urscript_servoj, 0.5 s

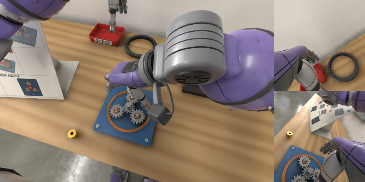R joints 93 21 -69 135 61 -82 28, 309 86 112, 0 -1 -100, 25 97 -1, 96, tips 15 -13 123, 21 105 124, 4 106 126, -13 107 121. L joints 95 47 -49 111 52 -93 48, 562 193 172, 0 0 -100, -100 0 0, 96, tips 15 12 123, 21 -106 124, 4 -106 126, -12 -107 122. Torso joints 397. Base. Head 15 60. Camera 162 18 419, 49 13 -86, 26 -96 0
servoj([1.6171, 0.3670, -1.2087, 2.3498, 1.0605, -1.4395, 0.4959]) # right
rq_move(0) # right
set_thumb([0.015, -0.013, 0.123]) # right
set_index([0.021, 0.105, 0.124]) # right
set_middle([0.004, 0.106, 0.126]) # right
set_ring([-0.013, 0.107, 0.121]) # right
servoj([1.6542, 0.8286, -0.8571, 1.9371, 0.9108, -1.6195, 0.8367]) # left
rq_move(0) # left
set_thumb([0.015, 0.012, 0.123]) # left
set_index([0.021, -0.106, 0.124]) # left
set_middle([0.004, -0.106, 0.126]) # left
set_ring([-0.012, -0.107, 0.122]) # left
set_torso([0.397])
set_base([0.000, 0.000, 0.0000])
set_head([0.2674, 1.0435])

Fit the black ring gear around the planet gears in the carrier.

servoj([1.6218, 0.3875, -1.1840, 2.2278, 1.0719, -1.4001, 0.4234]) # right
rq_move(63) # right
set_thumb([0.015, 0.005, 0.124]) # right
set_index([0.021, 0.089, 0.125]) # right
set_middle([0.004, 0.093, 0.126]) # right
set_ring([-0.013, 0.093, 0.121]) # right
set_middle([0.004, -0.106, 0.125]) # left
set_ring([-0.013, -0.107, 0.122]) # left
